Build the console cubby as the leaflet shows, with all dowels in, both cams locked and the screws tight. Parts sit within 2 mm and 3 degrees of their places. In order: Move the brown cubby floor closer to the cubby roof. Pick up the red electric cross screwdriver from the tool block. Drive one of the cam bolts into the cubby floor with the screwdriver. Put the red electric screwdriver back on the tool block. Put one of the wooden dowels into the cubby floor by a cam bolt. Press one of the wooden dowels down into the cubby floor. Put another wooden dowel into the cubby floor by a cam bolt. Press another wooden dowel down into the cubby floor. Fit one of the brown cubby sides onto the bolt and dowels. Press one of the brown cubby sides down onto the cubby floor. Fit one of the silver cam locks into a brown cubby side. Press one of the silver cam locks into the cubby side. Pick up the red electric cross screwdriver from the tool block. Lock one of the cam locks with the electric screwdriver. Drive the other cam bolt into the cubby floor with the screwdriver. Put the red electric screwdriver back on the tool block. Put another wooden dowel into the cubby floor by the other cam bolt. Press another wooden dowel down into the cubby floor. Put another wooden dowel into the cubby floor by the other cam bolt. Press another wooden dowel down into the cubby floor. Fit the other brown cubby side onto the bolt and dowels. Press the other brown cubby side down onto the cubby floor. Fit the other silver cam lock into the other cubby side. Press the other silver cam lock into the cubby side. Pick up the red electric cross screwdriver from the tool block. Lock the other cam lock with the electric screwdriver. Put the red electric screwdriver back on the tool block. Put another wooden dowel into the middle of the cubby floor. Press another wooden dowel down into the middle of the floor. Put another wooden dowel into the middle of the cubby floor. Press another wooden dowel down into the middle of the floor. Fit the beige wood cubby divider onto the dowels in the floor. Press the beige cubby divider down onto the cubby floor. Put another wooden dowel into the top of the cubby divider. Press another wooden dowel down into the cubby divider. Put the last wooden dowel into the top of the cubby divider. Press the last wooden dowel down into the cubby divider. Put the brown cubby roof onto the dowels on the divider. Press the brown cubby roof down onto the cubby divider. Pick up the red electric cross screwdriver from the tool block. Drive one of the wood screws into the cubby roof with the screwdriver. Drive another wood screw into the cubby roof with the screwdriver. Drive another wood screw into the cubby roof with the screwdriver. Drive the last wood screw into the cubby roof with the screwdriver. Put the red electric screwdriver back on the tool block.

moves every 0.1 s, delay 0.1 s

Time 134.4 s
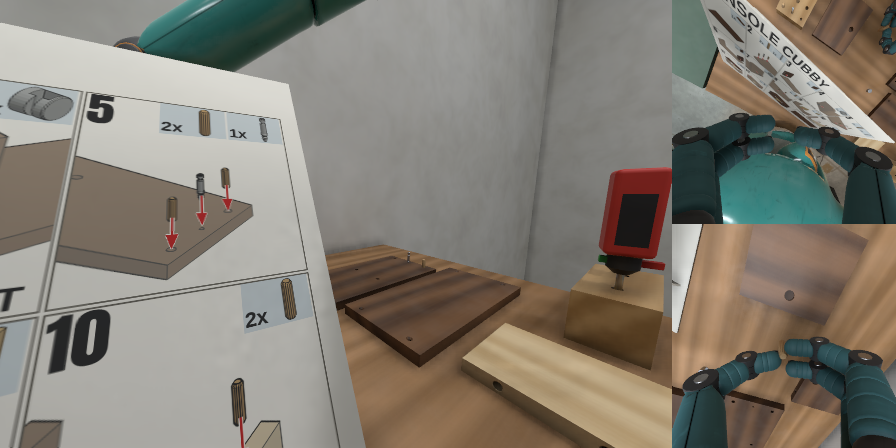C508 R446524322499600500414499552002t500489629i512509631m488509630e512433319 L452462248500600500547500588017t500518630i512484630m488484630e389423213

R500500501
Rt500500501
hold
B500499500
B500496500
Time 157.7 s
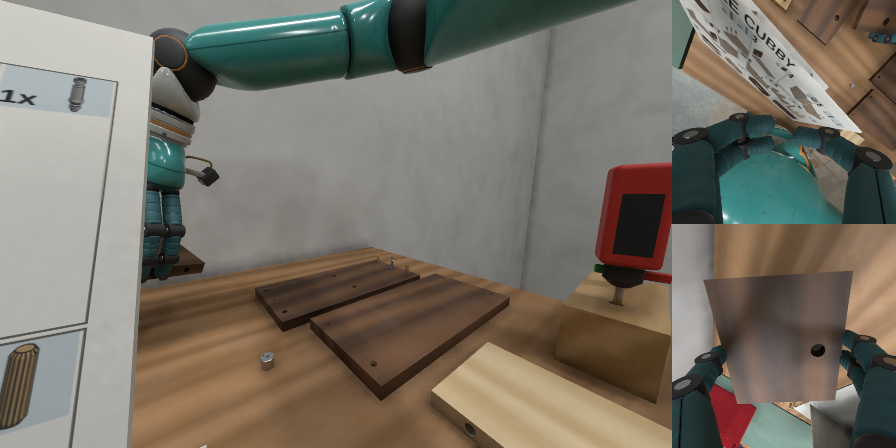C508 R431516322462592498583533454114t500432646i512564647m488564647e526447331 L452462248503600500539498592017t500518630i512484630m488484630e388424211

B500473500
B500470500
B500468500
B500466500
B499465500
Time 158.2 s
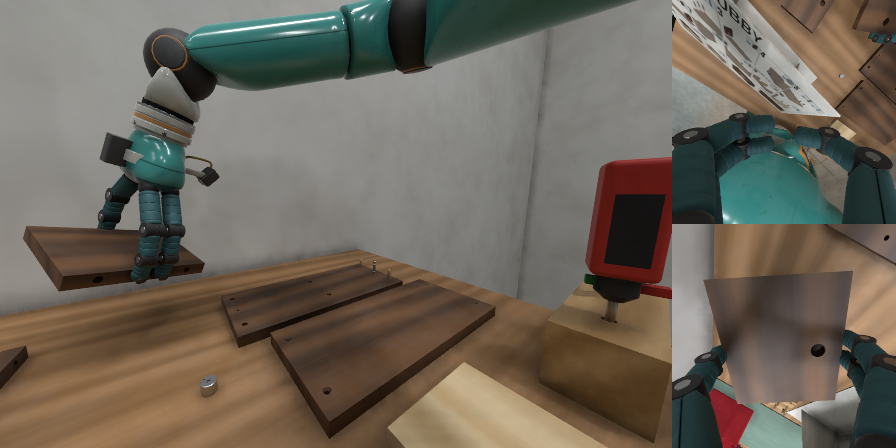C508 R431516322462592498583533454114t500432646i512564647m488564647e526447331 L452462248503600500539499592017t500518630i512484630m488484630e388424211

B499463500
B500462500
B500462500
R500500500 B500462500
B500462501
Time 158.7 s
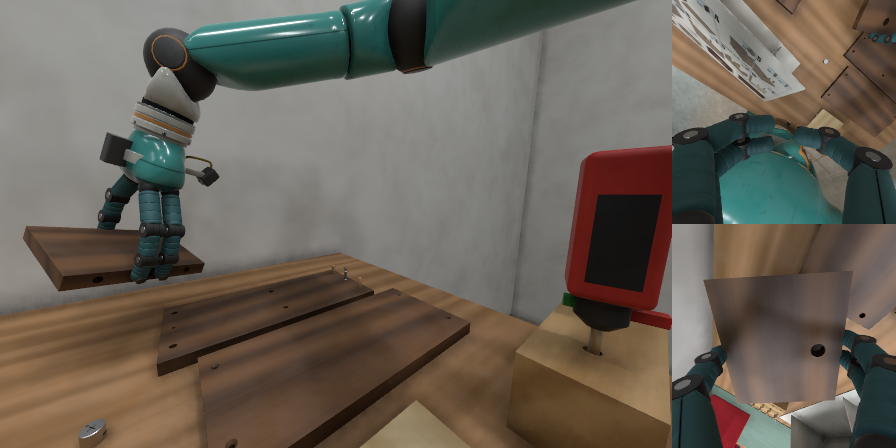C508 R431516322462592498583533454114t500432646i512564647m488564647e526447331 L452462248503600500539499592017t500518630i512484630m488484630e388424211

B500463501
B500464500
B500465500
B500467500
B500469500
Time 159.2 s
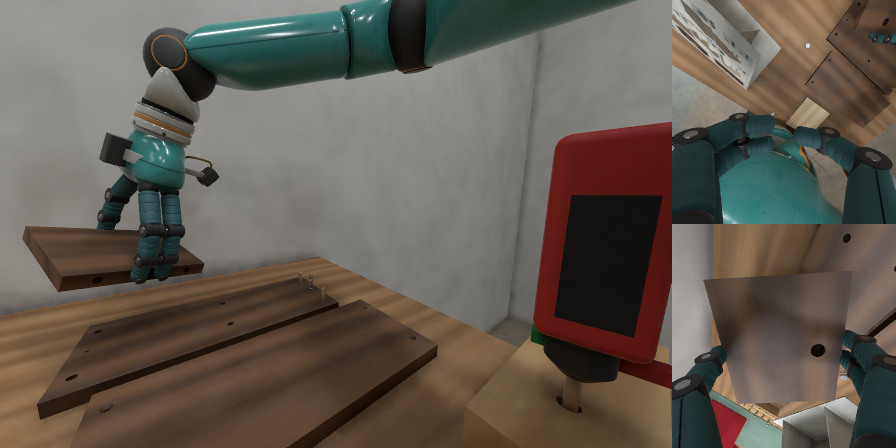C508 R431516322462592498583533454114t500432646i512564647m488564647e526447331 L452462248503600500539499592017t500518630i512484630m488484630e388424211

B500472500
B500475500
B500477500
B500480500
B499484500
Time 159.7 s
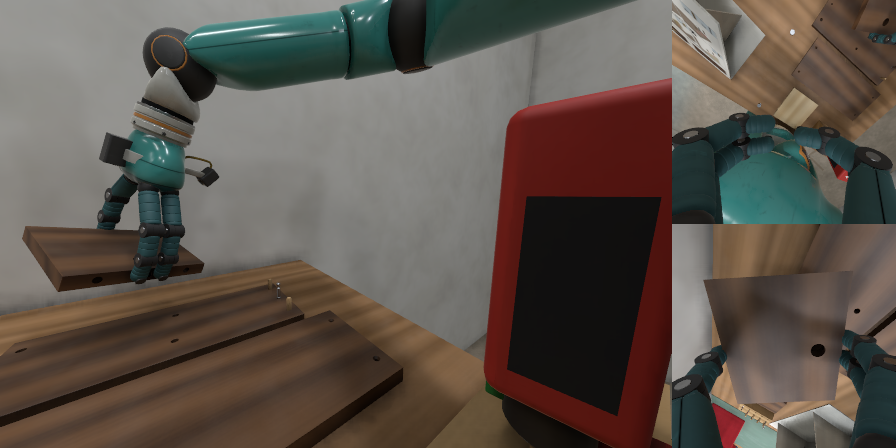C508 R431516322462592498583533454114t500432646i512564647m488564647e526447331 L452462248503600500539499592017t500518630i512484630m488484630e388424211

B499487500
B500491500
B500495500
hold
hold
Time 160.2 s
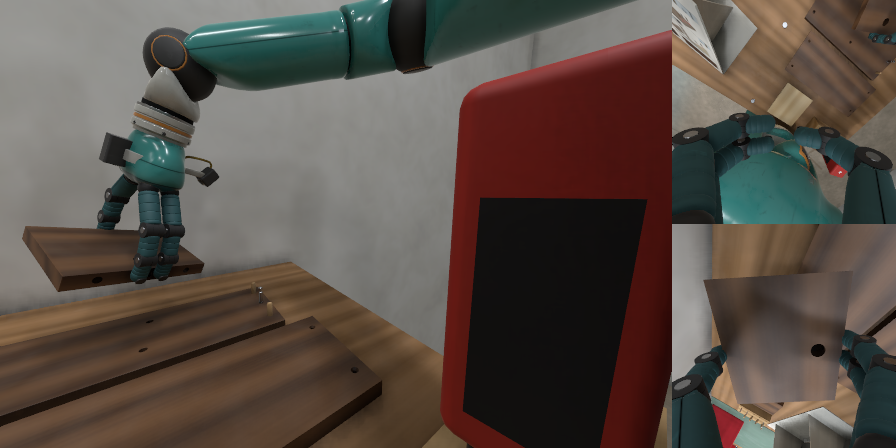C508 R431516322461592498583533454114t500432646i512564647m488564647e526447331 L452462248503600500539499592017t500518630i512484630m488484630e388424211

hold
hold
hold
Li500499501m500499501
Lt500509508i500490508m500491508
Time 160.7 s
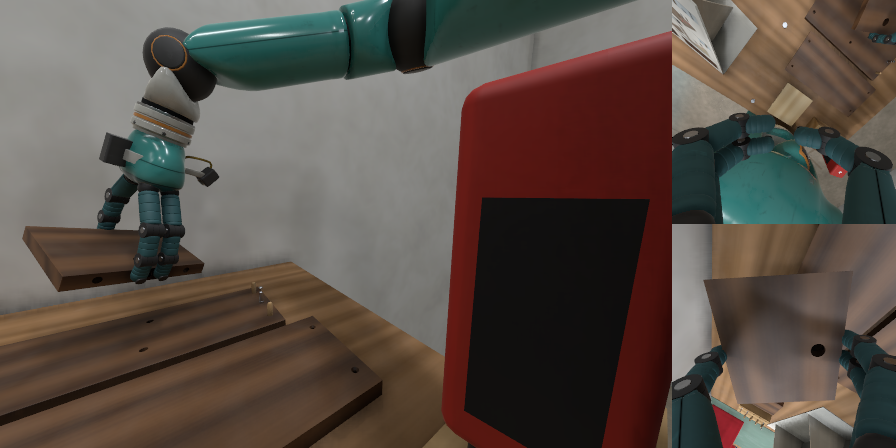C508 R431516322462592498583533454114t500432646i512564647m488564647e526447331 L452462248503600500539499592017t500518630i512484630m488484630e388424211

Lt500528517i500471517m500472517
Lt500546516i500457516m500457516
Lt500542507i500455507m500454507
Lt500527499
Lt500514497i500485497m500485497
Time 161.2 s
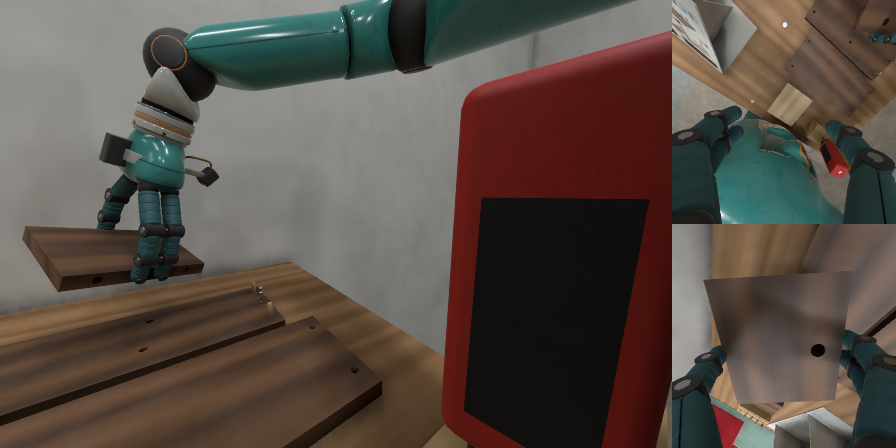C508 R431516322462592498583533454114t500432646i512564647m488564647e526447331 L452462248503600500539499592103t500561649i512441649m488441649e388424211

Lt500507498
hold
hold
R500498498500499501500 L496501502500496498500t500493500i500506500m500506500
R500497496 L491502504500490496500t500487500i500512500m500512500
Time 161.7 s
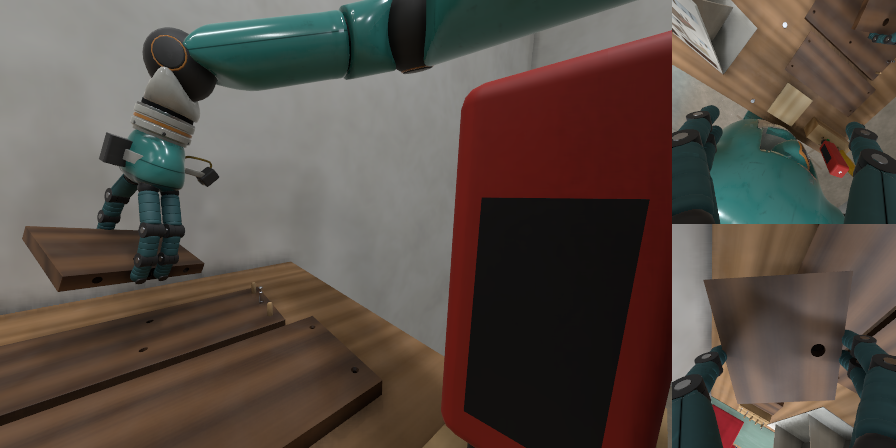C508 R431516322462592498583533454114t500432646i512564647m488564647e526447331 L452462248503600500539499592126t500575645i512426646m488426646e388424211

R499497495501498502500 L485503507499484494500t500488500i500512500m500512500
R499496493502497502500 L480504510498479492500t500491500i500511500m500511500
R500494491502496503500 L476505513497474490500t500494500i500511500m500511500
R499492488502495504500 L473506514497471489500t500495500i500512500m500512500
R499491484502494505500 L473507514495470489500t500495500i500511500m500511500
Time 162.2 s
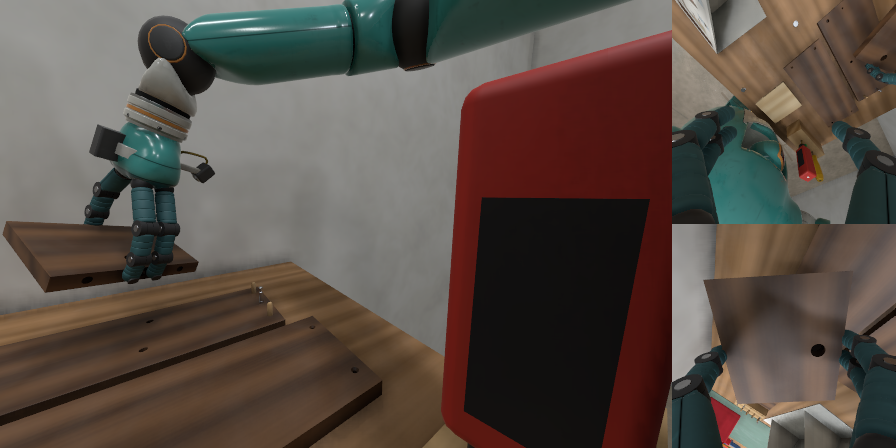C508 R431514319458591498583537459114t500432646i512564647m488564647e527446331 L443464253516599500507499600098t500559646i512444647m488443647e383430203

R498490482503493506500 L473507514493470489500t500494500i500512500m500512500
R498489481504492507500 L473507514492471488500t500492500i500512500m500512500e494510484
R498488479504491508500 L473507514492471488500t500491500i500512500m500512500e495509485
R498487477504491508500 L473507514490472489500t500491500i500512500m500512500e496508491
R499487477505491508500 L473507514488472489500t500491500i500505500m500505500
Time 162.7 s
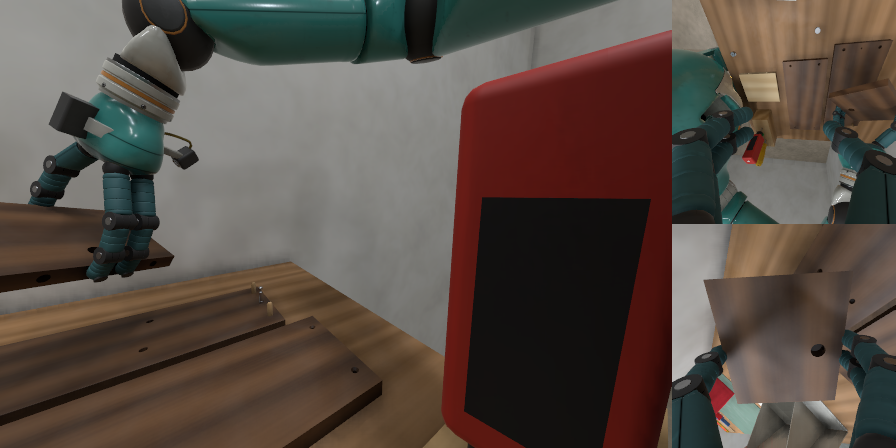C508 R429508308448585497583550474114t500433646i512564647m488564647e530444331 L429468261537593502453516587070t500549646i512462647m488462647e378437194

R498488478505492508500 L473508515488473488500t500491500i500505500m500505500
R498488479505492508500e500493497 L474508514487474488500t500489500
R498489479505492507500e500492497 L474509514485474488500t500499499
R498489481505493506500 L475509515484474488500t500496499i500505499m500505499
R498491484504494506500 L476510515483475488500t500499500i500501500m500501500
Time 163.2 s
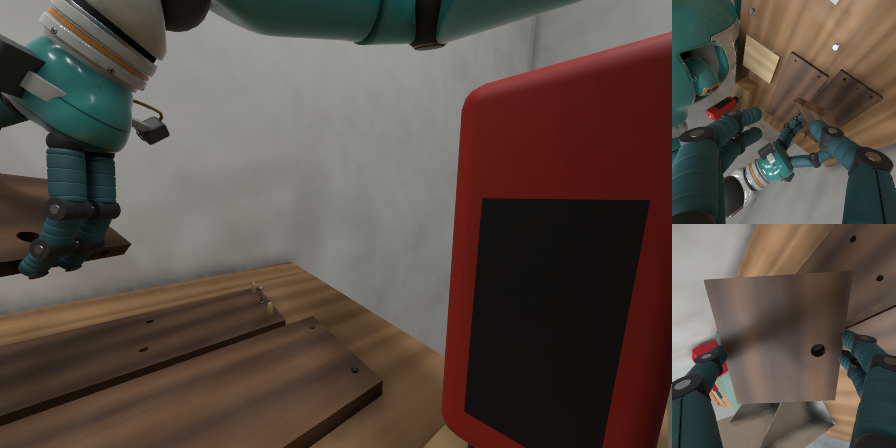C508 R428502296436577496577563492114t500433646i512564647m488564647e530440330 L414472269556583503425548546049t500536646i512469647m488469647e376441194

R498492486504495505500 L478511514483477488500t500494499i500502499m500502499
R499495490503496504500 L485514512485481490500t500497500i500498500m500498500
R499496492502497503500 L494515509488485492500i500501500m500501500
R500497495502498502500 L504514505493492495500t500499500i500498500m500498500
R500498497 L510512502t500499500m500499500
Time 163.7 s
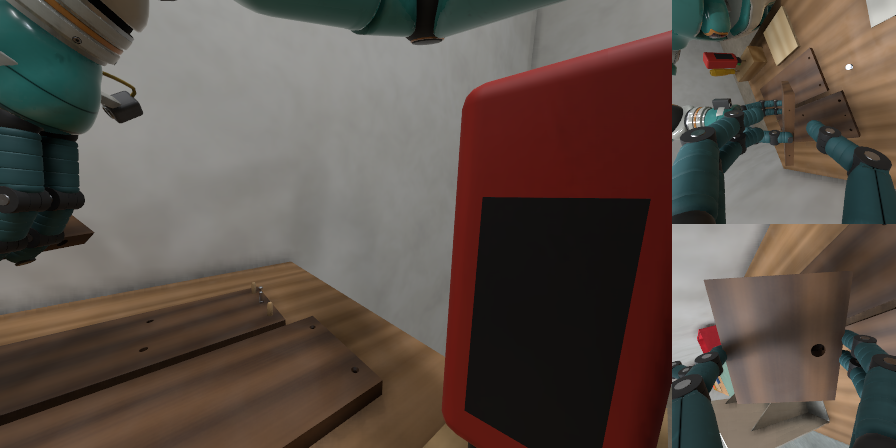C508 R427498290431572496572570503114t500433646i512564647m488564647e529439329 L405478276570571505429570498044t500532645i512471646m488471646e375446199

R500499499500499501500 L508507501500500500500
hold
hold
hold
L503504499
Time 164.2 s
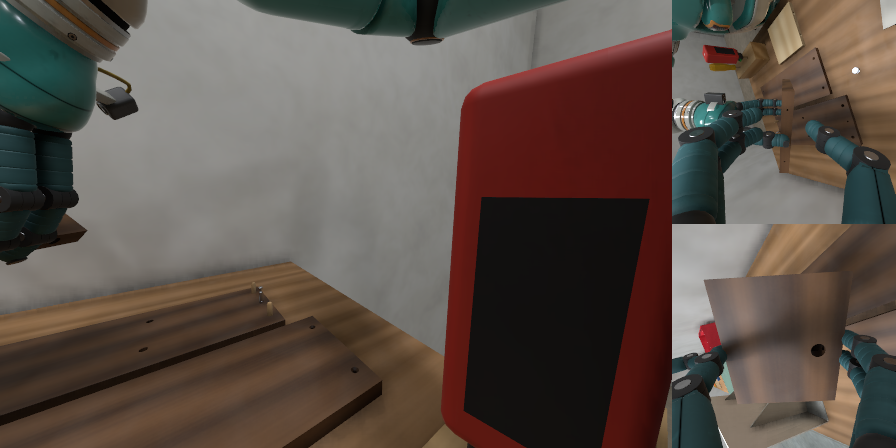C508 R427498289430571495571571505114t500433646i512564647m488564647e529439329 L408482277571571505430571495044t500531645i512470646m488470646e375447199

L506508500
L508513500499499499500
L510516500
L511515501
L512512501
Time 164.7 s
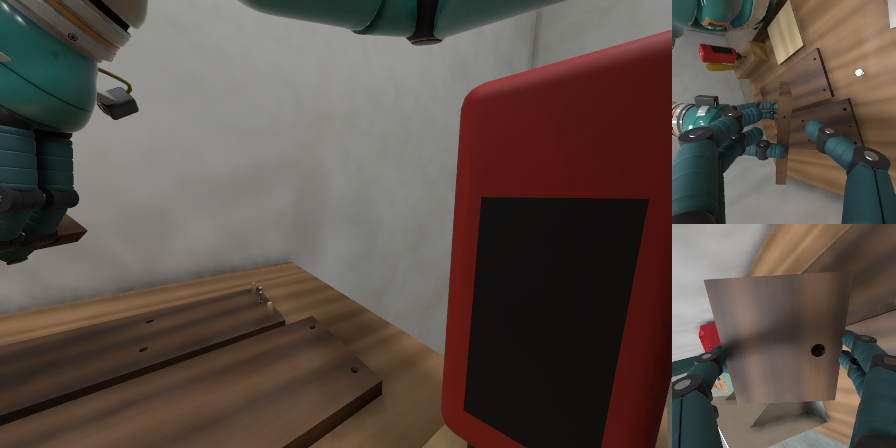C508 R427498289430571495571571505114t500433646i512564647m488564647e530439329 L412487277571570505430571494044t500531645i512470646m488470646e374448199

L513512501
L512512501e500500500
L510510501e500500501
L507507500e500500501
L504504500
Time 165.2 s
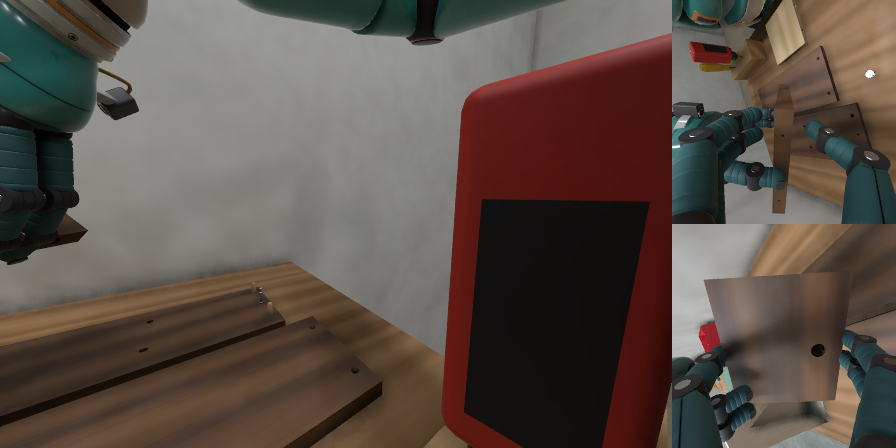C508 R427498289430571495571571505114t500433646i512564647m488564647e530439329 L418493277571570505430571494044t500531645i512470646m488470646e374449199

hold
hold
Lt500496500i500503500m500504500
Li500504500
Lt500496500i500504500m500504500
Lt500496500i500504500m500504500
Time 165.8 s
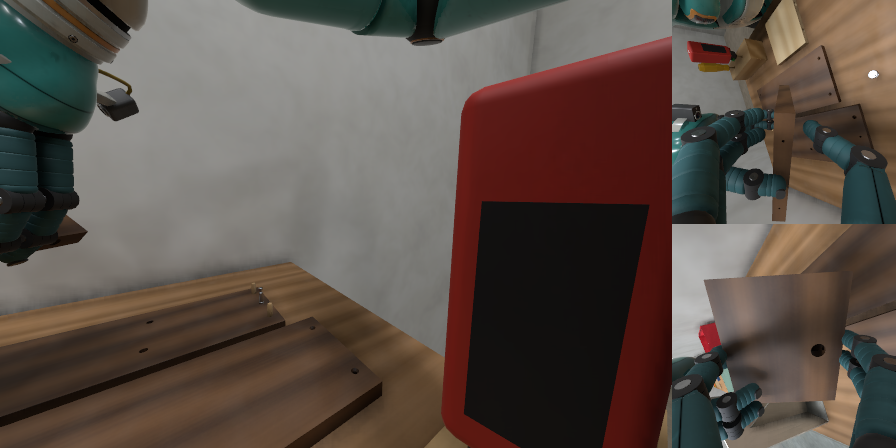C508 R427498289430571495571571505114t500433646i512564647m488564647e530439329 L419495277571570505430571494037t500528645i512473646m488474646e374450199

Lt500496500i500504500m500504500
Lt500496500i500504500m500504500
Lt500496500i500504500m500504500
Lt500496500i500504500m500504500
Lt500496500i500504500m500504500
Lt500496500i500504500m500504500
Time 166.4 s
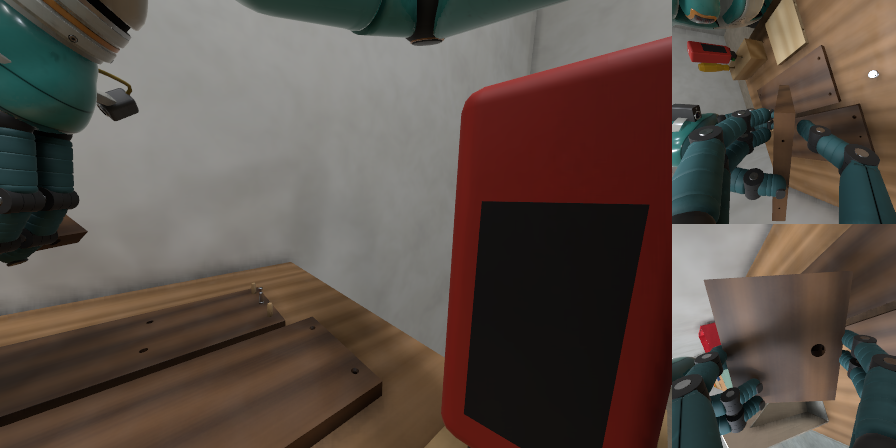C508 R427498289430571495571571505114t500433646i512564647m488564647e530439329 L419495277571570505430571494025t500522645i512479646m488480646e374449199

Lt500496500i500504500m500504500
Lt500496500i500504500m500504500
Lt500496500i500504500m500504500
Lt500496500i500504500m500504500
Lt500501500i500504500m500499500
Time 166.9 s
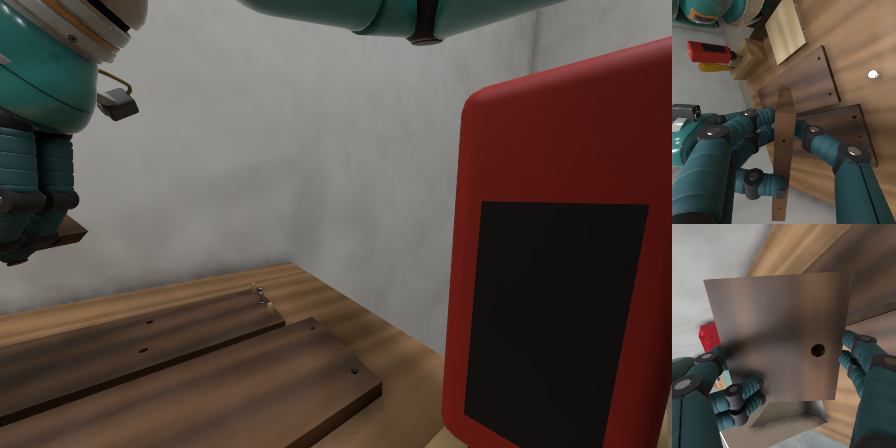C508 R427498289430571495571571505114t500433646i512564647m488564647e530439329 L419495277571570505430571494014t500516645i512485646m488485647e374449199

Lt500488495i500509497m500510496
Lt500474486i500518491m500520491
Lt500465478i500526486m500528486
Lm500527486
Rt500520503i500486502m500484502 Lm500527486
Rt500506501i500495501m500495501 Li500526486
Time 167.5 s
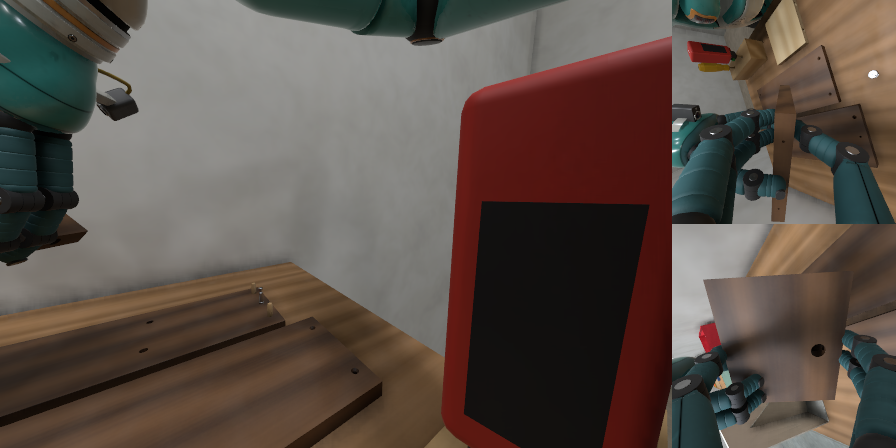C508 R427498289429571495571571505115t500432646i512564647m488564646e529439329 L419495277571570505430572494009t500513644i512487646m488487646e374450199

Rt500499500i500501500m500501500
Rt500498500i500502500m500502500
Rt500497500i500503500m500503500
Rt500497500i500504500m500504500
Rt500495500i500507500m500507500
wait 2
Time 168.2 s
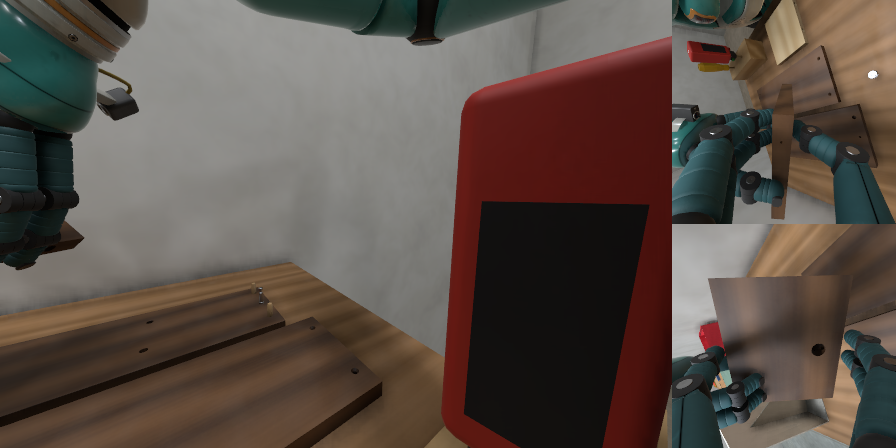C508 R427498289430571495571571505126t500427645i512571646m488571646e530439329 L419495277571570505430571494009t500513644i512487646m488486646e374450199

hold
hold
R503498500
R506494500
R511488501
R516484501
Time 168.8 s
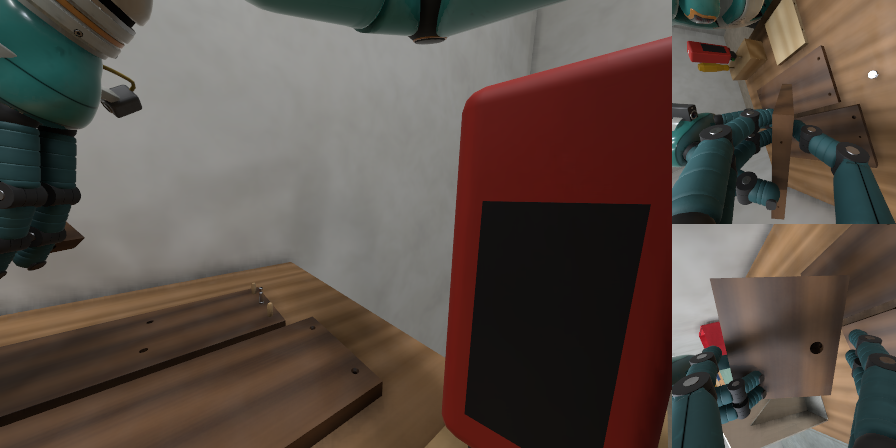C508 R428496289430571495571571505126t500424645i512574646m488574646e531439329 L419495277571570505430571494009t500513644i512487646m488486646e374449199

R518483501
R516484501
R512488501 Lt500468480i500527486
R508492500
R504495500
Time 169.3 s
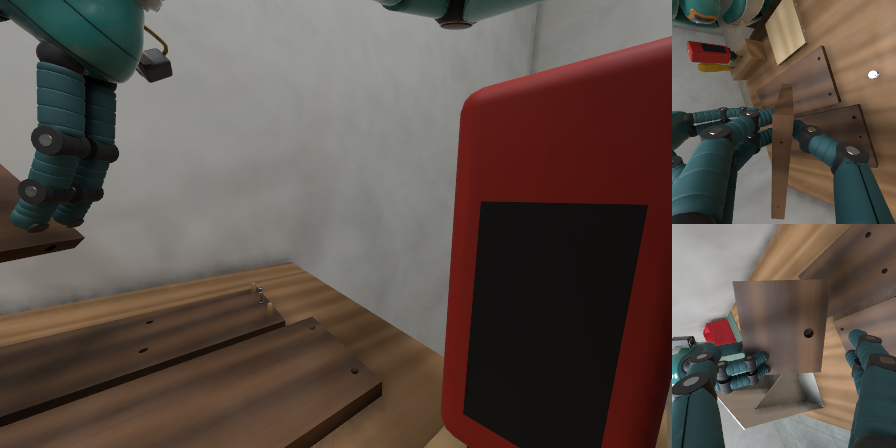C508 R436488289429571495571571505126t500424646i512574646m488574646e541434329 L419495277571570505430571494009t500513644i512487646m488487646e374449199

hold
hold
hold
R505501502497503499500t500509500i500491500m500491500 L500500501
R511501504494507498500t500512500i500488500m500487500 L501500502
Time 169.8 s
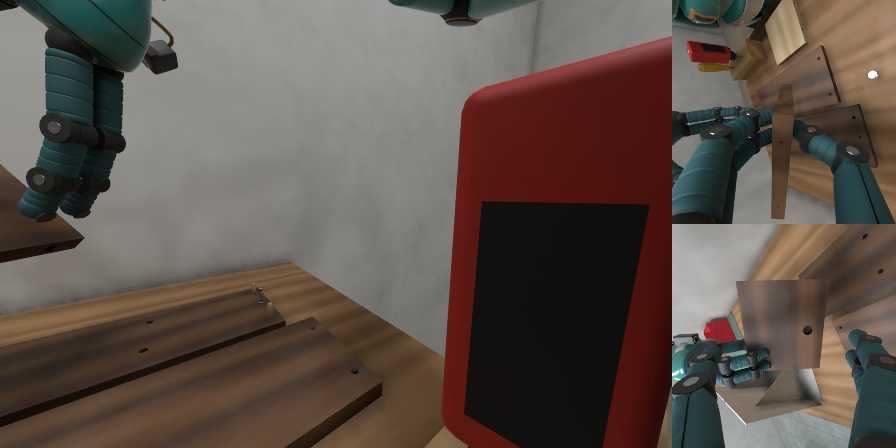C508 R438487289430571495571571504126t500425646i512574647m488573646e542434329 L419495277571570505430571494009t500513644i512487646m488487646e374450199

R517500507488511497500t500511500i500489500m500488500 L504500503
R521500509483515495500t500508500i500489500m500489500 L505499504
R525500512479519494500t500507500i500489500m500488500e529501500 L507499506
R527500513478521493500t500506500i500489500m500488500 L508500508
R527499514478522492500t500506499i500489500m500488500 L510501510
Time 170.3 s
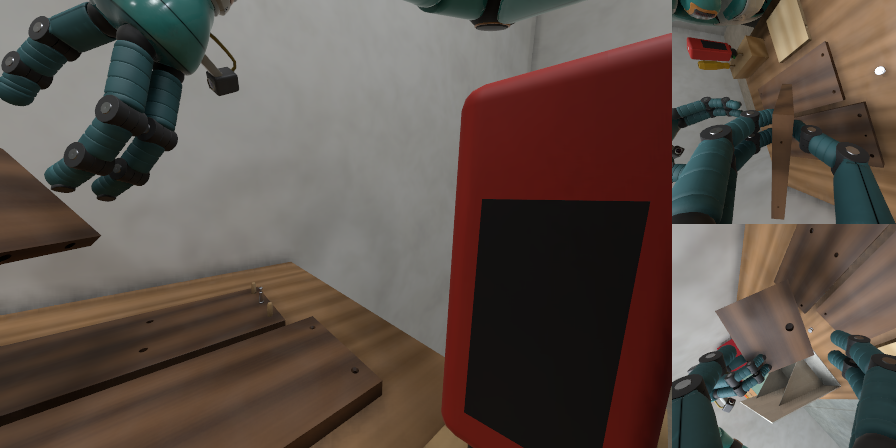C508 R449487294434575492572560465094t500442646i512554647m488553647e553434330 L422495280571570505430571494009t500513644i512487646m488487646e374449201

R526498515478522492500t500507499i500489500m500488500 L511500511
R526498516479522492500t500508500i500489500m500488500 L513500513
R526497517479523491500t500509500i500489500m500495500 L515500514
R525496518479523491500t500509500i500495500m500495500e526500493 L516501515
R524495518480523491500t500509500i500496500 L516501516
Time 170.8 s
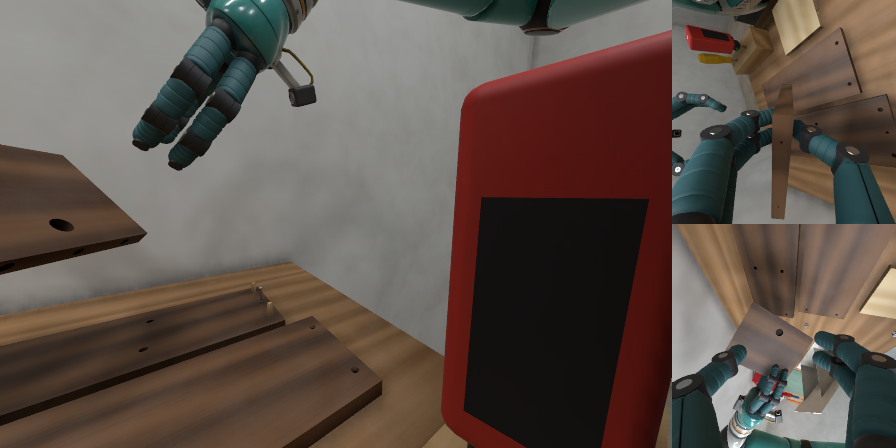C508 R464486303441580487552525419067t500453646i512538647m488538647e569437328 L429495286571570505430571494009t500513644i512487646m488487646e376450208

R523494519481524490500t500509500 L516501515
R523495519481524489500t500503499i500494499m500495499 L516500516
R522494520482524490500t500502500i500499500m500499500 L516500516
R522493521482525490500t500506500i500496500m500496500 L516501516
R521492522483525489500t500502500i500502500m500502500e507501496 L516501515e508497517
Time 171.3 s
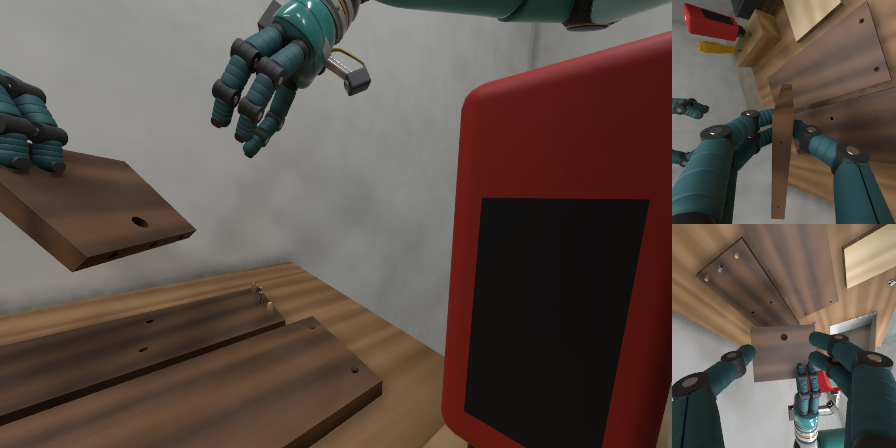C508 R476483313449584482511485402055t500462645i512534647m488534646e580438324 L438496295571570505430571494009t500513644i512487646m488487646e378450218

R519492522484525488500t500501500e506498496 L516501515500499501500
R518491523484525488500i500502500m500502500e505496496 L516500515499498503500
R518490523484525488500 L516500515497497506500
R517489524485526488500 L516499514497495508500
R516489524486526488500 L515500514497494510500
